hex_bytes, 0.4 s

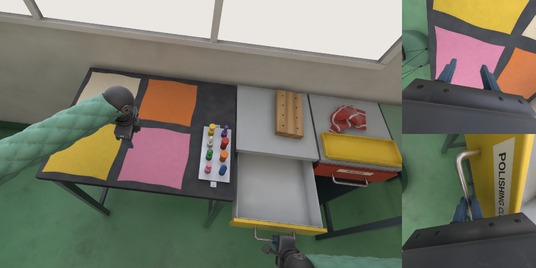R 372 963 90, 4 88 47, 8 -47 88, 12. L -198 728 406, 0 100 -1, 9 1 100, 56. Base. Camera 1709, 6 86 51, 100 -7 0

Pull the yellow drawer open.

800800800800800800B5E8008008008008008007DC800800800
